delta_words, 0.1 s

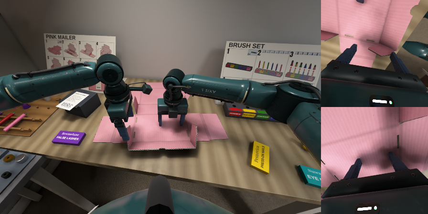R 45 424 371, 0 100 1, 100 0 2, 79. L -114 353 300, 5 100 0, 3 -1 -100, 97. Base. Head 0 42. Camera 1219, 0 67 74, 100 0 0

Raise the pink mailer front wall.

R right 1 down 15 near 3 tipnear 1 open 1 L left 1 up 4 away 26 tipaway 1 tipright 1 close 1
